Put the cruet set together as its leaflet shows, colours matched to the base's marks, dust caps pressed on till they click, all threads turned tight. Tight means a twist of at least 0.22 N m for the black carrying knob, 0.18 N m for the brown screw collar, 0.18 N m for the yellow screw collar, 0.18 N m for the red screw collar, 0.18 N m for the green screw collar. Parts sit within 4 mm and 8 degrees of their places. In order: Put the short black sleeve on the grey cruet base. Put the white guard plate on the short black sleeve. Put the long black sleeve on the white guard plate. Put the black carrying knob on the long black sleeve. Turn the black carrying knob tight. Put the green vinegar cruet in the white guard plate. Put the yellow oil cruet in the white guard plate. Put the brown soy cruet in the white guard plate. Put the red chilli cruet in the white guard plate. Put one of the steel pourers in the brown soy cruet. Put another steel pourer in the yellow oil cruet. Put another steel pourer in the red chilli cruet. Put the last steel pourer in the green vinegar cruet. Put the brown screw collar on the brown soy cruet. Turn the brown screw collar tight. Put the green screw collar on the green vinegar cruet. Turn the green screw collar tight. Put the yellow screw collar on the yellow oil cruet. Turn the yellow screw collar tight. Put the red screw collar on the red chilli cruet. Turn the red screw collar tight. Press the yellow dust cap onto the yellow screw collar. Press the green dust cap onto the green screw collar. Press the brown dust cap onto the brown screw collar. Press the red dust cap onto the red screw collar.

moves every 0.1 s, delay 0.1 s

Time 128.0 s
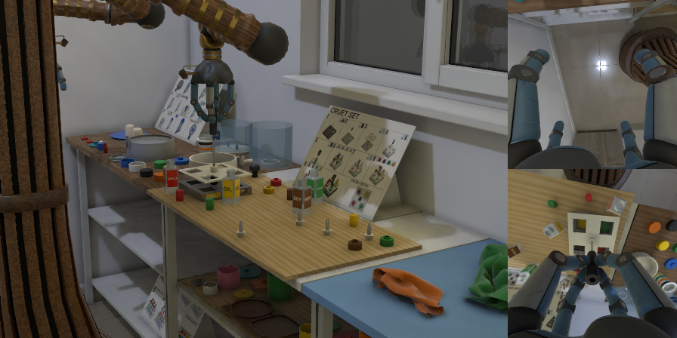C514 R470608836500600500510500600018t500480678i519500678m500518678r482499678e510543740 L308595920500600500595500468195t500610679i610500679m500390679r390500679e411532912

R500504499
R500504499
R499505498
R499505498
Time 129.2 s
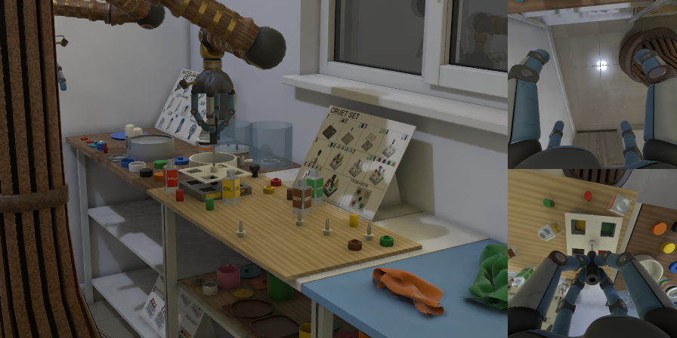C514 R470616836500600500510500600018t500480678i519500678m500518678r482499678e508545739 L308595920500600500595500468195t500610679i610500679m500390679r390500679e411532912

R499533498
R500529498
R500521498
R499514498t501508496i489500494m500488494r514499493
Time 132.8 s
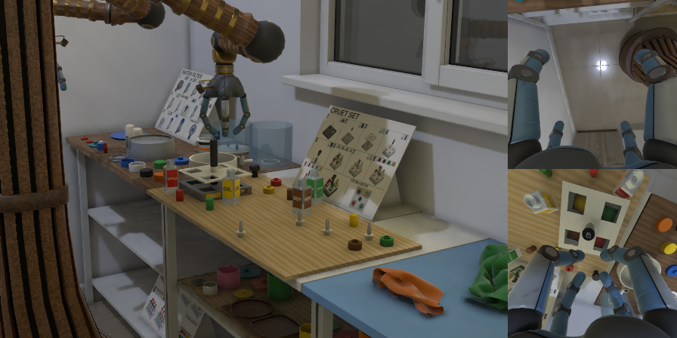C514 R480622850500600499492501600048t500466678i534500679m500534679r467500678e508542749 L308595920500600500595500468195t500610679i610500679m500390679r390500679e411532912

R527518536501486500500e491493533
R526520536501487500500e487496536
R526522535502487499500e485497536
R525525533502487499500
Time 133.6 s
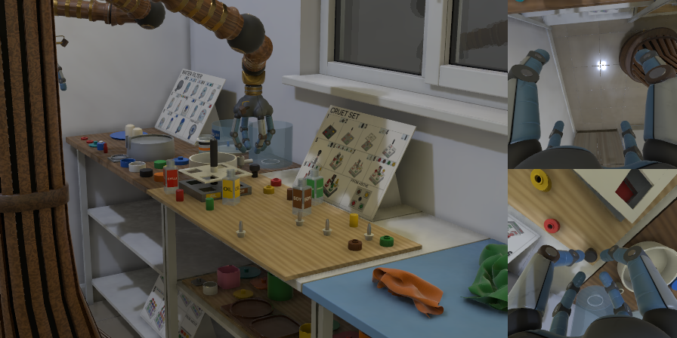C514 R500642878499600499455500589048t500466678i534500679m500534679r467500678e495539779 L308595920500600500595500468195t500610679i610500679m500390679r390500679e411532912

R501516500
R500509498
R500504498
R499501498501500500500
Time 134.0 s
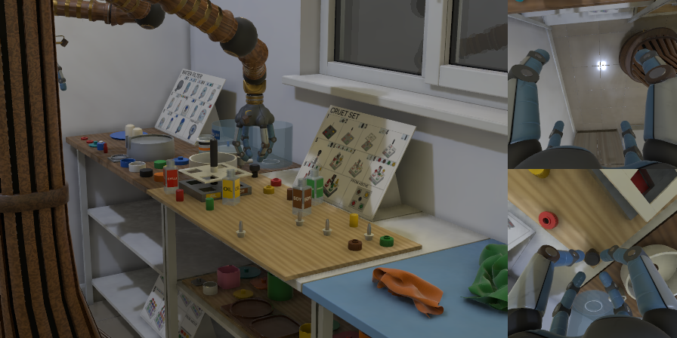C514 R502650880500600499451501587048t500466678i534500679m500534679r467500678e490542784 L308595920500600500595500468195t500610679i610500679m500390679r390500679e411532912

hold
hold
hold
R500506498
R500514498
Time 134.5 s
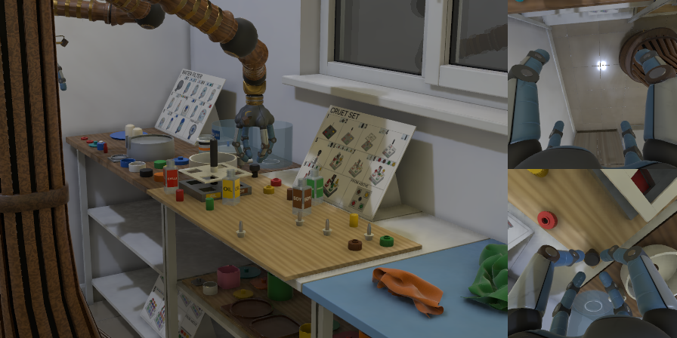C514 R502651881500600500451500587048t500466678i534500679m500534679r467500678e490542783 L308595920500600500595500468195t500610679i610500679m500390679r390500679e411532912

R499518498
R499516499e488503511
R500510498
R499503499
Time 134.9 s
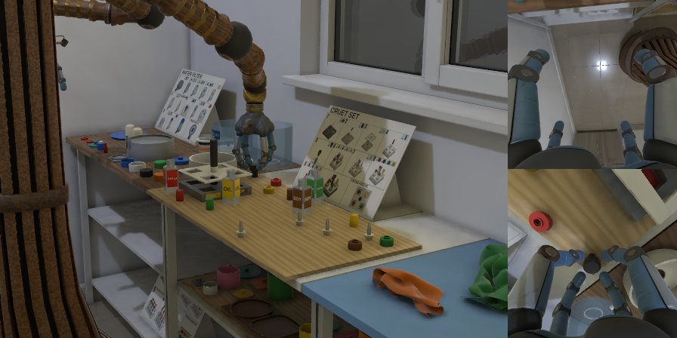C514 R502658880500600500451500587048t500466678i534500679m500534679r467500678e486545786 L308595920500600500595500468195t500610679i610500679m500390679r390500679e411532912

hold
hold
R500499498
hold
Rt500502500i498500500m500497500r502500500
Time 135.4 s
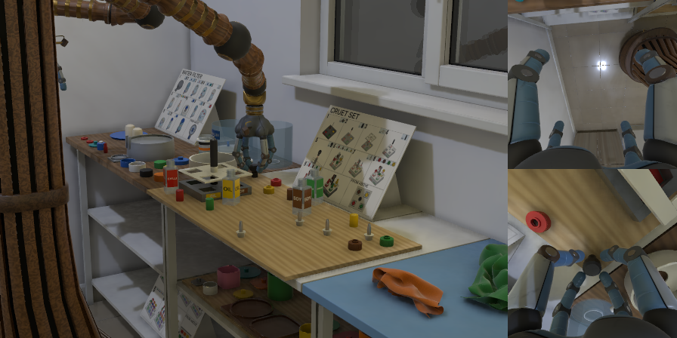C514 R502659880500600500451500587048t500466678i534500679m500534679r467500678e486545786 L308595920500600500595500468195t500610679i610500679m500390679r390500679e411532912

Rt500504500i496500500m500495500r504500500
Ri496500500m500495500
Rt500504500i495500500m500495500r504500500
Rt500504500i495500500m500495500r504500500
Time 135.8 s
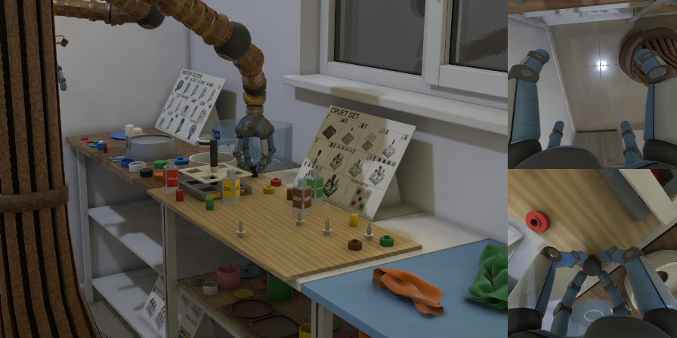C514 R502659881500600500451500587040t500470678i531500679m500529679r470500678e486545786 L308595920500600500595500468195t500610679i610500679m500390679r390500679e411532912

Rt500504500i495500500r504500500
Rt500501499i497500499m500496498r503500499
Rt500505498i492500497m500491496r508500497
Rt500509495i487500493m500485492r513500493
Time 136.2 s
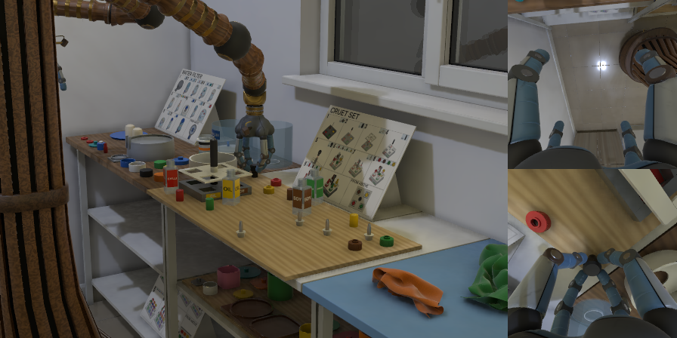C514 R502659880500600500451500587033t500473678i526500679m500526679r473500678e486545786 L308595920500600500595500468195t500610679i610500679m500390679r390500679e411532912

Rt500510495i485500492m500485492r515500492
Rr514500493
Ri487500493m500486493
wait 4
R499497498
R499489498
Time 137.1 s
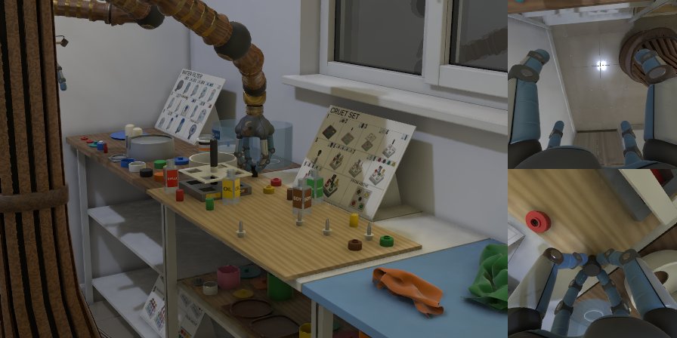C514 R502659880500600500451500587030t500474678i525500678m500524678r475500677e486545786 L308595920500600500595500468195t500610679i610500679m500390679r390500679e411532912

R498480496500498500500
R494469490500496500500
R489460482500495500500
R484457475500493500500e529486471
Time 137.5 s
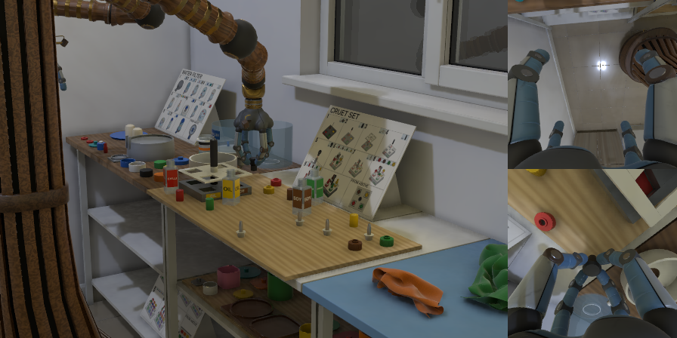C514 R501651879500600500448500586030t500474678i525500678m500524678r475500677e492543781 L308595920500600500595500468195t500610679i610500679m500390679r390500679e411532912

R479458471500492501500e527485471
R477460468499493501500e522487472
R477461467499493501500e519488473
R476463466499493501500e517489475
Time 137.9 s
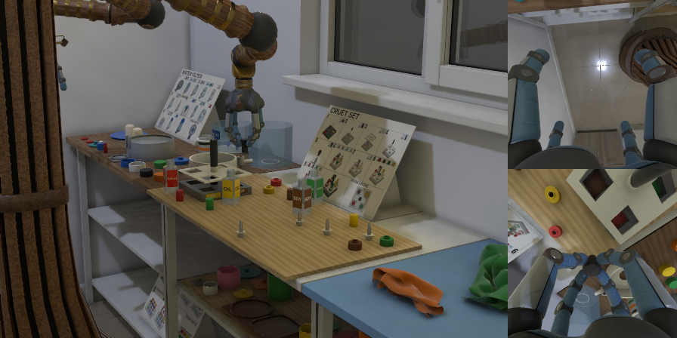C514 R494635869501600501440499580030t500474678i525500678m500524678r475500677e505537766 L308595920500600500595500468195t500610679i610500679m500390679r390500679e411532912

R475464465498493501500e515488477
R475464464498492501500e513488479
R475465464499492501500e512487479
R475466464499493501500
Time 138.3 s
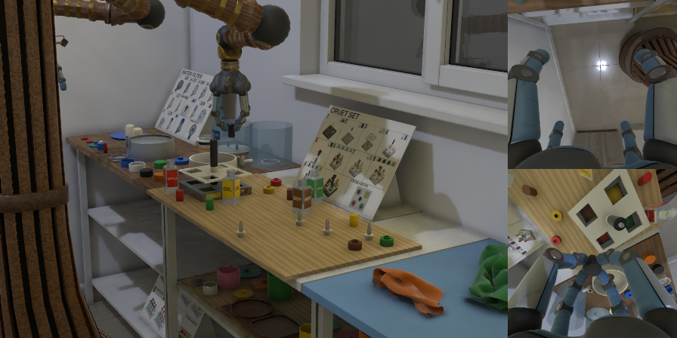C514 R482617852501600501431500572030t500474678i525500678m500524678r475500677e512532753 L308595920500600500595500468195t500610679i610500679m500390679r390500679e411532912

R475469465498493501500
R479479471498494501500
R485491479499496501500
R492505489499498501500
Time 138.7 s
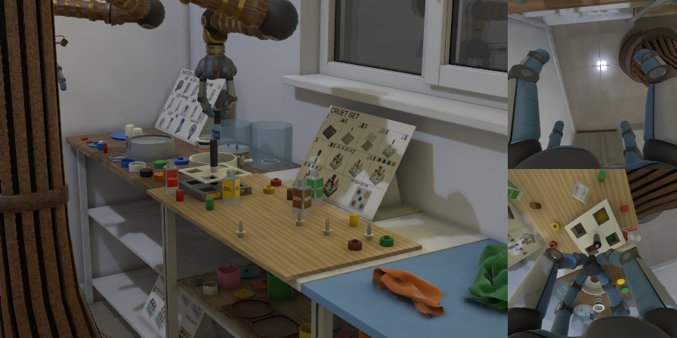C514 R472604838501600501424500565030t500474678i525500678m500524678r475500677e516527744 L308595920500600500595500468195t500610679i610500679m500390679r390500679e411532912

R497515496
R499514498
R500507499
hold
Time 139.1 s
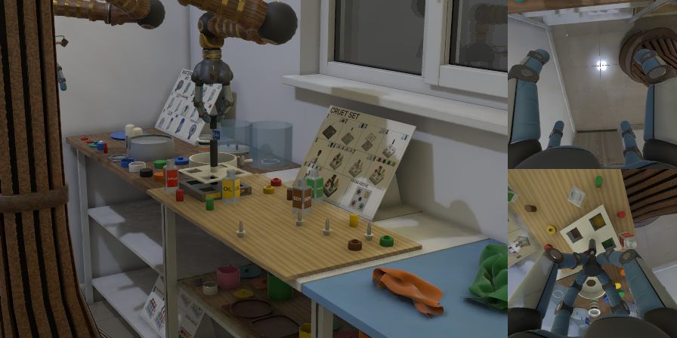C514 R469609836500600500423500564030t500474678i525500678m500524678r475500677e515530742 L308595920500600500595500468195t500610679i610500679m500390679r390500679e411532912

R499499498
hold
hold
hold
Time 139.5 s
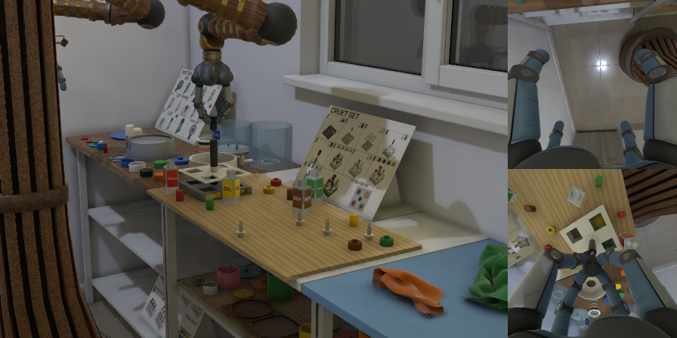C514 R470609836500600500423500564030t500474678i525500678m500524678r475500677e515530742 L308595920500600500595500468195t500610679i610500679m500390679r390500679e411532912

hold
Rt500509496i487500494m500487494
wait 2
R499501499
R499503499e500498503
R500503498
R500503498
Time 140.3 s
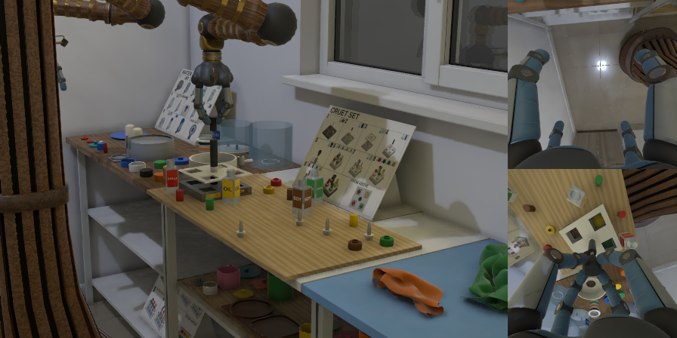C514 R469610836500600500423500564030t500474678i525500678m500524678r475500677e515530743 L308595920500600500595500468195t500610679i610500679m500390679r390500679e411532912

R499504498
R499504499
R499504499
R499503498
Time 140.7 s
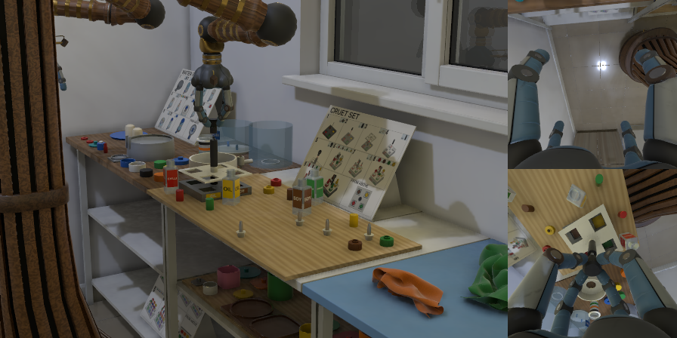C514 R469612836500600500423500564030t500474678i525500678m500524678r475500677e515531743 L308595920500600500595500468195t500610679i610500679m500390679r390500679e411532912

R500502498
R500502499
R500502499
R499503498
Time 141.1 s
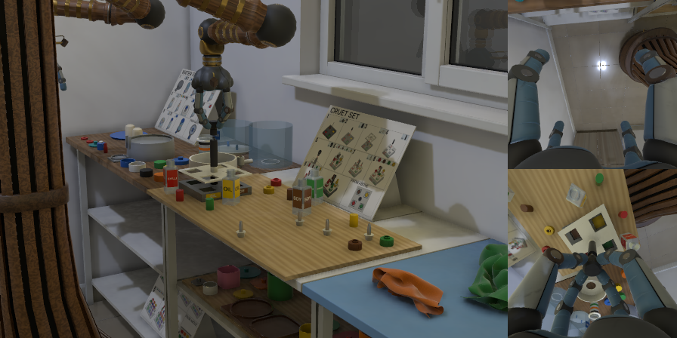C514 R469613836500600500423500564030t500474678i525500678m500524678r475500677e515531742 L308595920500600500595500468195t500610679i610500679m500390679r390500679e411532912

R499503498
R500503499
R500503499
R499504498
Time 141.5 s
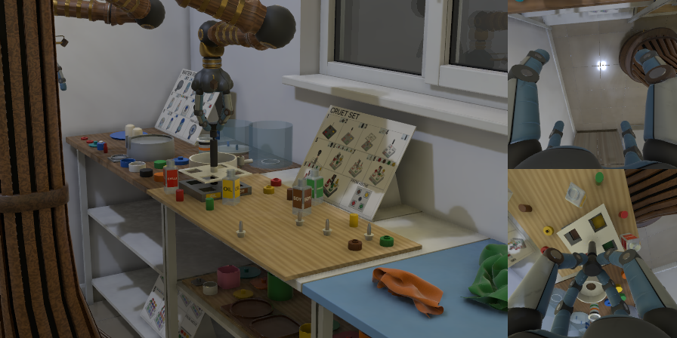C514 R469615836500600500423500564030t500474678i525500678m500524678r475500677e514532742 L308595920500600500595500468195t500610679i610500679m500390679r390500679e411532912

R499503498
hold
hold
R500500498500521500500
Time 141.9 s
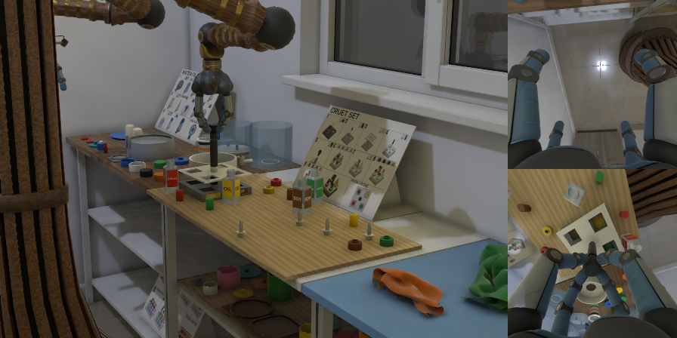C514 R469616836500600500423500564030t500475678i525500678m500524678r475500678e514533742 L308595920500600500595500468195t500610679i610500679m500390679r390500679e411532912

R500501498500541500500e491521495
R499501498500548500500
R499501498500549500500
R499501498500549500500e486527494
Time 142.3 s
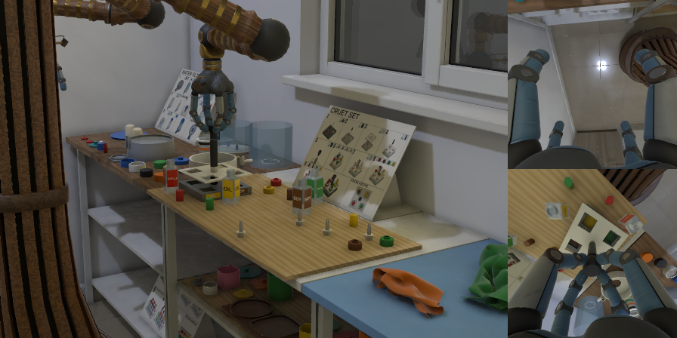C514 R469616836500600500471500596030t500475678i525500678m500524678r475500678e511540740 L308595920500600500595500468195t500610679i610500679m500390679r390500679e411532912

R499501498500548500500t500509495r514498493
R499501498500548500500
R499501498500549499500e481527496
R499501498500549499500
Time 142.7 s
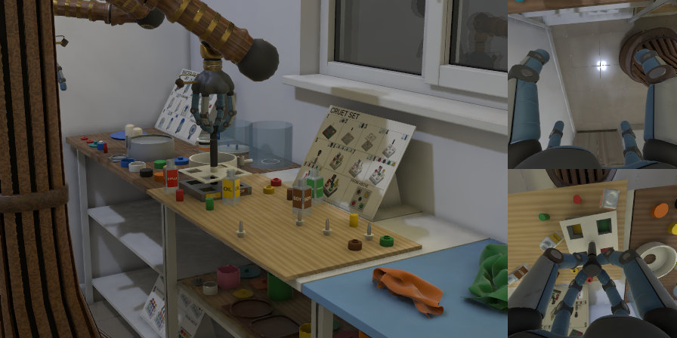C514 R470616836499600500535500594030t500475677i525500678m501524678r475500677e504553738 L308595920500600500595500468195t500610679i610500679m500390679r390500679e411532912

R499501498500548500500e478527498
R499501498500548500500
R499501498500549499500e475526500
R499501498500549499500
